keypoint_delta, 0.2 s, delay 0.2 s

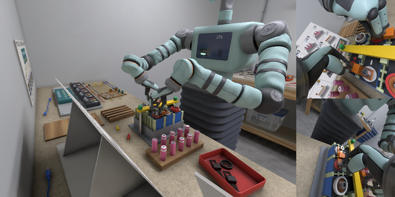R 25 257 668, 0 100 0, 100 0 4, 2, tips 13 29 104, 13 51 105, 5 37 61. L 43 258 553, 1 100 0, 100 -1 4, 3, tips 12 -28 104, 13 -50 105, 6 -37 61. Base. Camera 378, 1 34 94, 100 -2 0

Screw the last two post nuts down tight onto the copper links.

R500500501509500514489501486t502510498i501492498m500500497 L499500501490500485511500514t501493498i501507498m500500496 B500500500
